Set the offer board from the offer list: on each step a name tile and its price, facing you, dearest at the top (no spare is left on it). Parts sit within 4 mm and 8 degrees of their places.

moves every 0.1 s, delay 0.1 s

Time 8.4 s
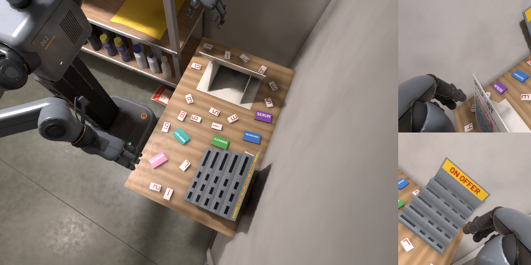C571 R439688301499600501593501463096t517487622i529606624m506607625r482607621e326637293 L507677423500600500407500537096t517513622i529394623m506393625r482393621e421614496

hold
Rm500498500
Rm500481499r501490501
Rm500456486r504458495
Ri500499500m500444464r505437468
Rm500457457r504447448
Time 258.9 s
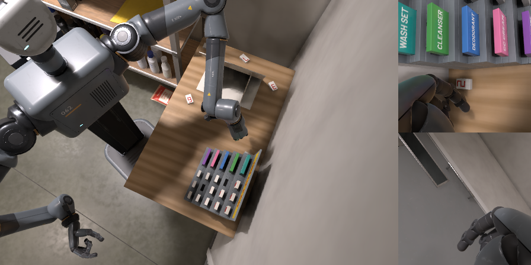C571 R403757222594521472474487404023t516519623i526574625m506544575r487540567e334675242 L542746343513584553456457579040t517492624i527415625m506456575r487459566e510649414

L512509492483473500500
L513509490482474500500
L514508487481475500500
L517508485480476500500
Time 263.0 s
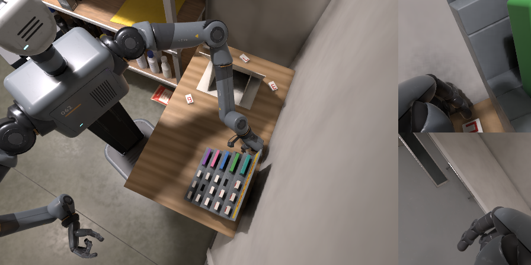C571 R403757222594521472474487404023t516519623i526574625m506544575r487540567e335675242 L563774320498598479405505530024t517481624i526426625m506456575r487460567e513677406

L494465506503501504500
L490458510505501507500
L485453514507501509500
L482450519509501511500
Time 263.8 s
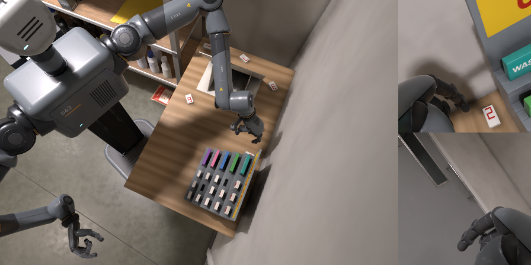C571 R403757222594521472474487404023t516519623i526574625m506544575r487540567e335675242 L551740332475597495407477530040t517492624i527415625m506456575r487460567e507650419

L477458531510498517500
L479458533510496517500
L481460536510494517500
L485462538509491517500
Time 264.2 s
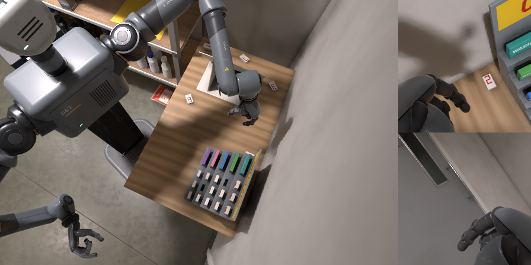C571 R403757222594521472474487404023t516519623i526574625m506544575r487540567e335675242 L540721346453588506414453521040t517492624i527415625m506456575r487460567e500643427

L490464540509487516500
L496467542508483514500
L503471543506480512500
L511475542504477510500
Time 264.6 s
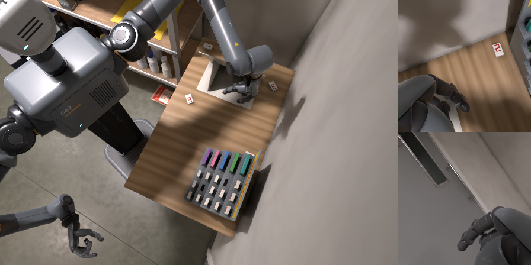C571 R403757222594521472474487404023t516519623i526574625m506544575r487540567e335675242 L535706363434575504425434500040t517492624i527415625m506456575r487460567e493641434

L519480540503474508500
L524486538502472506500
L528491535502472504500e497504504
L530495534502472504500
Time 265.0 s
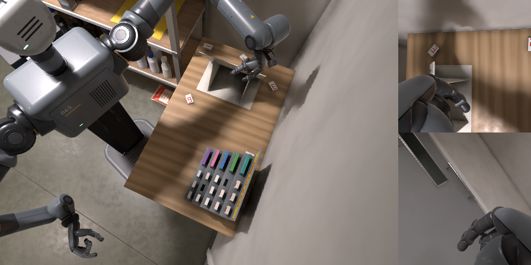C571 R403757222594521472474487404023t516519623i526574625m506544575r487540567e335675242 L541696379428567480439426472040t517492624i527415625m506456575r487460567e488640438

L530498532501473504500
L529502531501472504500
L529504531502472504500
L527508532502472504500
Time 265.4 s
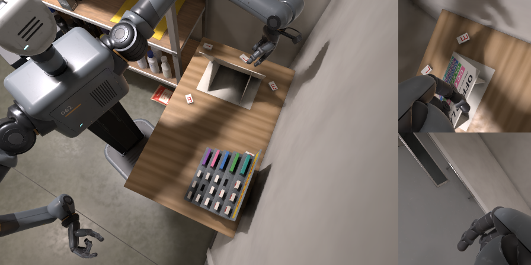C571 R403757222594521472474487404023t516519623i526574625m506544575r487540567e335675242 L554695392438563453461423449040t517492624i527415625m506456575r487460567e489641438

L525511532503472505500
L523513533504473506500
L520515534504473506500
L515518535505473507500
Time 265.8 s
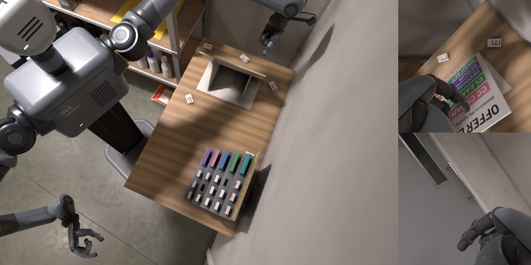C571 R403757222594521472474487404023t516519623i526574625m506544575r487540567e334675242 L566699405457561433491424436040t517492624i527415625m506456575r487460567e494642434

L509520535507474507500
L504522535509475508500
L498524535510475508500
L493526535511476508500
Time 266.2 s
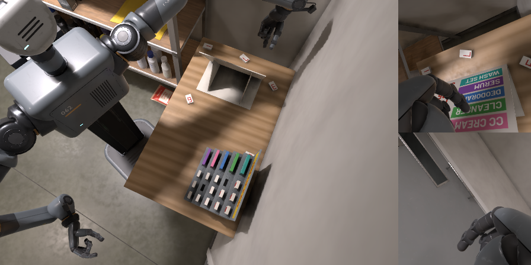C571 R403757222594521472474487404023t516519623i526574625m506544575r487540567e335675242 L571708420478564426525431432040t517492624i527415625m506456575r487460567e498644430

L488527535511478508500
L483528534512479508500
L478528533513480508500
L475529532514481508500
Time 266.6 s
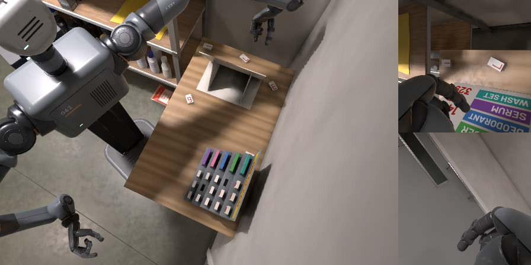C571 R403757222594521472474487404023t516519623i526574625m506544575r487540567e334675242 L567720435494574433556447436040t517492624i527415625m506456575r487460567e498646431

L472530531514482507500
L469530528514483507500
L466530527514484506500
L464531526515485506500
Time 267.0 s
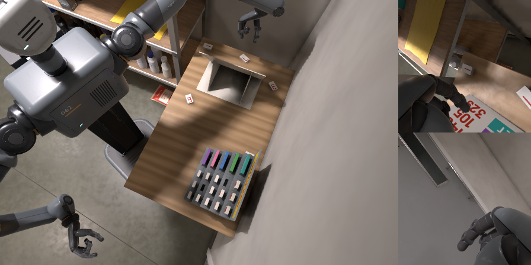C571 R403757222594521472474487404023t516519623i526574625m506544575r487540567e335675242 L556733449501586449577466446040t517492624i527415625m506456575r487460567e495647434

L463531524515486506500
L462532523514486505500
L460533521514487505500
L460532519514488505500
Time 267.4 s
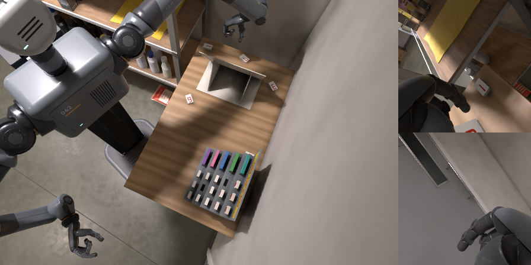C571 R403757222594521472474487404023t516519623i526574625m506544575r487540567e334675242 L540748460503595469590484459040t517492624i527415625m506456575r487460567e492646437

L463529517513490504500
L466527515512491503500
L470525512510492503500
L474522510508494503500
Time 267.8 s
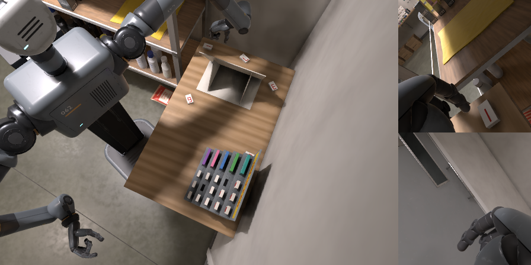C571 R403757222594521472474487404023t516519623i526574625m506544575r487540567e335675242 L524761469501599488596496472040t517492624i527415625m506456575r487460567e493648437

L478519508507495502500
L482516506505496501500
L486513504503498501500
L491509503502499501500
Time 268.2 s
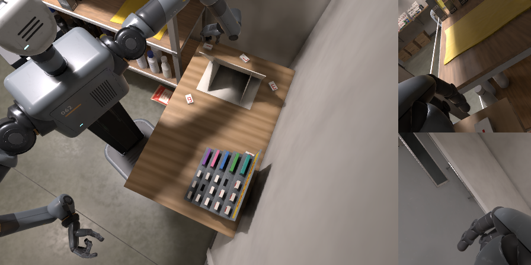C571 R403757222594521472474487404023t516519623i526574625m506544575r487540567e335675242 L514770473499600498598501480040t517492624i527415625m506456575r487460567e495651436

L497504501
hold
hold
hold
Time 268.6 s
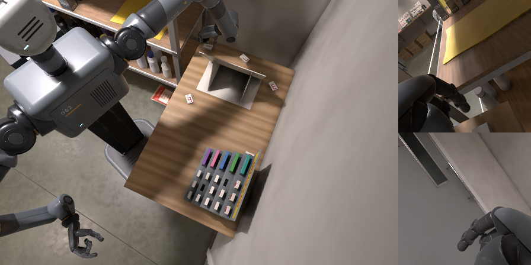C571 R403757222594521472474487404023t516519623i526574625m506544575r487540567e334675242 L512772473498600500598502481040t517492624i527415625m506456575r487460567e496653435

L501508500
L503517499500501500500
L503519499
L502516499
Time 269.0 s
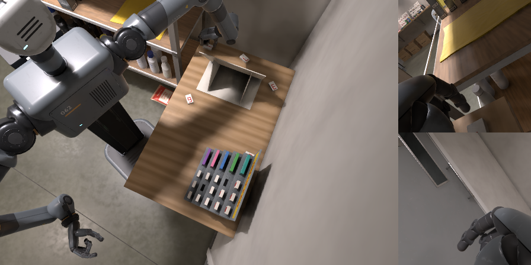C571 R403757222594521472474487404023t516519623i526574625m506544575r487540567e335675242 L513776473498600500598502480040t517492624i527415625m506456575r487460567e498656434

L500511500
L499505500t500497500i500503500
L499502500t500491500i499509500
Lt500498500i500502500
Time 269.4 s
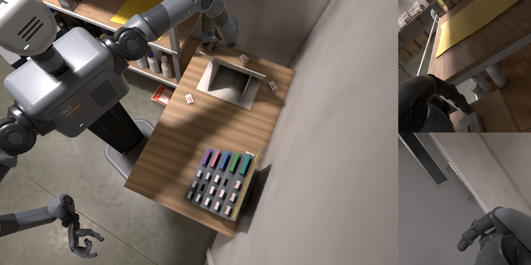C571 R403757222594521472474487404023t516519623i526574625m506544575r487540567e334675242 L513780473498600500598502480038t517491624i527417625m506456575r487460567e500660432

Lt500493500i499507500m500500498r500500498
Lt501486498i499512498m500500497r500500497
L500497500t501481497i498518497
L500493500m500500497r500500497
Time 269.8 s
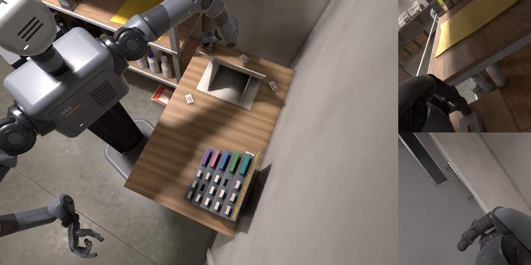C571 R403757222594521472474487404023t516519623i526574625m506544575r487540567e335675242 L513780473498600500598502480028t516485623i526424625m506456573r487459565e500661432

L500487501t502481497i498518496m500500497r500500497
L500484500t503482497m500500497
L500489500m500500497r500500497
Lt504482497m500500497
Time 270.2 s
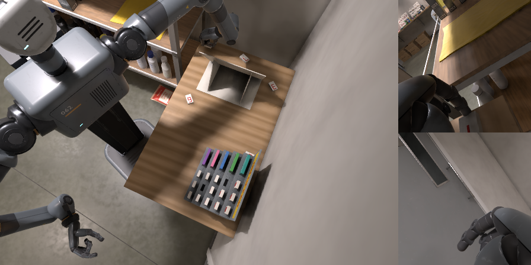C571 R403757222594521472474487404023t516519623i526574625m506544575r487540567e335675242 L513775473498600500598502480027t515484623i526424625m506456569r487459562e498656434

hold
Lm500500497r500499497
L500498500500501500500
L503490499498504500500
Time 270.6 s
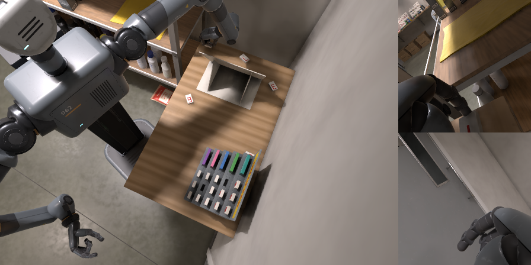C571 R403757222594521472474487404023t516519623i526574625m506544575r487540567e335675242 L513775473498600500598502480027t516484623i526424625m506456566r487459558e498656434

L507481498495509501500m500499498r500499499
L512477497493515503500
L517478495491520504500
L522478495490524506500
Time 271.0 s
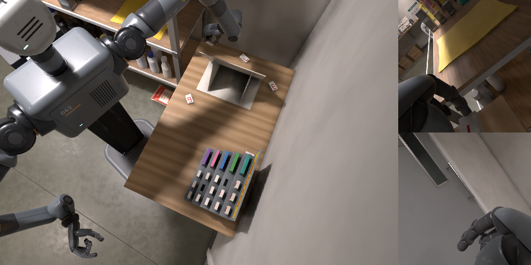C571 R403757222594521472474487404023t516519623i526574625m506544575r487540567e335675242 L517767472494600493593503463028t516484623i526424625m506455564r487458557e495651436

L524478493489526507500
L525479492488527507500
L524480491487528508500
L523481489488528509500
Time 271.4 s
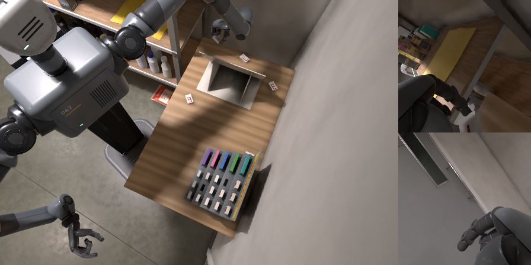C571 R403757222594521472474487404023t516519623i526574625m506544575r487540567e335675242 L526758468479596481572502430028t516484623i526424625m506455563r487458557e493648436

L523481488488528509500
L522481487487528510500
L520481486487528511500
L519481485487527511500
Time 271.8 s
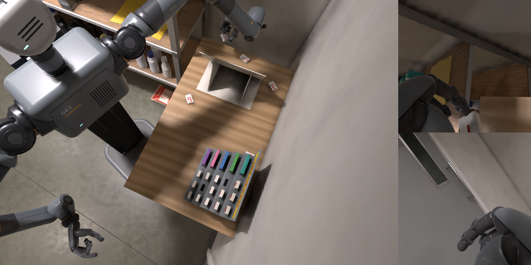C571 R403757222594521472474487404023t516519623i526574625m506544575r487540567e335675242 L535749463456587477537494407028t516484623i526424625m506455563r487458557e495648435

L518481485487527511500
L516481484487527512500
L514481482487526513500
L512481481486526513500
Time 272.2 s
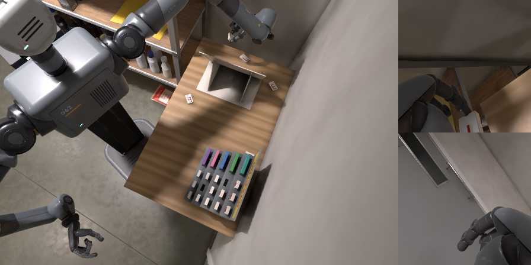C571 R403757222594521472474487404023t516519623i526574625m506544575r487540567e335675242 L542740457434573484500479402028t516484623i526424625m506455563r487458557e496649434

L510480482486526514500
L509479481486526514500
L507479480485525514500t504482497r500499499
L505479480485525514500
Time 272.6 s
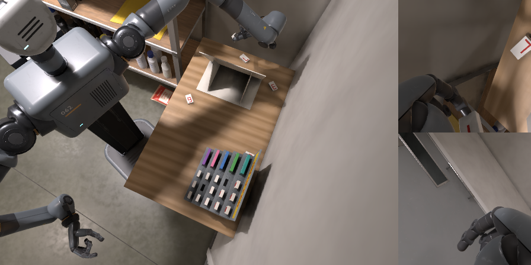C571 R403757222594521472474487404023t516519623i526574625m506544575r487540567e335675242 L545731449417556500471457415028t516484623i526424625m506455563r486458557e497648432

L503478480485524514500
L501477479485524513500
L500477478484524513500
L498476478484525513500
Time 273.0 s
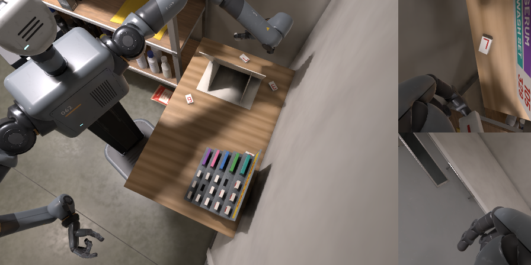C571 R403757222594521472474487404023t516519623i526574625m506544575r487540567e335675242 L546720441411541521455432442028t517484623i526424625m506455563r486457556e497647432

L497476478484525513500
L496476478484525512500
L495477477483524512500
L493478476483525511500
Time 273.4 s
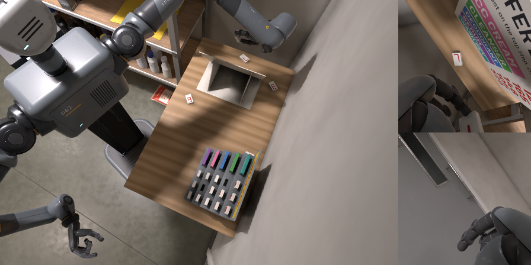C571 R403757222594521472474487404023t516519623i526574625m506544575r487540567e335675242 L545710432417533545454414478028t517484623i526424625m506455563r486457556e495644434

L493478476484525510500
L492479475485526509500
L492481474484526508500
L492483473485527507500e493500506
